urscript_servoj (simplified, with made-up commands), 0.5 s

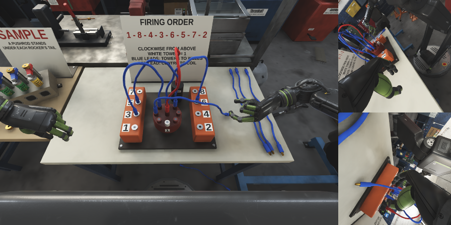R joints 57 73 -78 90 -29 75 -8, 407 -261 971, 49 78 -38, -87 47 -14, 46, tips 15 16 124, 24 77 125, 6 77 125, -10 40 66, -21 39 59. L joints 45 102 -60 116 -49 67 93, 276 368 994, 0 -1 -100, -1 100 -1, 41, tips 15 -19 124, 23 -74 125, 7 -75 125, -10 -41 66, -21 -40 59. Torso joints 474. Base. Head 0 57. Camera 91 0 1429, 54 0 -84, 0 -100 0
right: servoj([0.9934, 1.2819, -1.3544, 1.5670, -0.5088, 1.3053, -0.1347])
right: rq_move(133)
right: set_thumb([0.015, 0.016, 0.124])
right: set_index([0.024, 0.077, 0.125])
right: set_middle([0.006, 0.077, 0.125])
right: set_ring([-0.010, 0.040, 0.066])
right: set_little([-0.021, 0.039, 0.059])
left: servoj([0.7842, 1.7742, -1.0484, 2.0193, -0.8619, 1.1632, 1.6170])
left: rq_move(147)
left: set_thumb([0.015, -0.019, 0.124])
left: set_index([0.023, -0.074, 0.125])
left: set_middle([0.007, -0.075, 0.125])
left: set_ring([-0.010, -0.041, 0.066])
left: set_little([-0.021, -0.040, 0.059])
set_torso([0.474])
set_base([0.000, 0.000, 0.0000])
set_head([0.0003, 0.9991])

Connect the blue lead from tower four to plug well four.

right: servoj([1.0651, 1.0754, -1.3712, 1.1896, -0.7081, 1.6108, -0.2859])
right: rq_move(132)
right: set_middle([0.006, 0.078, 0.125])
left: servoj([0.7842, 1.7755, -1.0489, 2.0203, -0.8614, 1.1628, 1.6163])
left: rq_move(148)
left: set_index([0.023, -0.075, 0.125])
left: set_little([-0.022, -0.040, 0.059])
set_base([0.000, 0.000, -0.0006])
